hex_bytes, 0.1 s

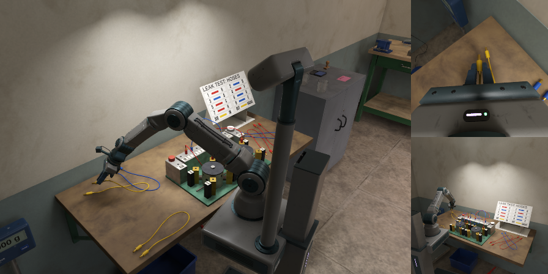R -490 995 1235, -59 79 -15, -22 2 98, 12. Base. Camera 1094, 1 52 86, 100 -1 0

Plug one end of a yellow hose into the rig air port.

7C78226B47F67E183DFFF800800800
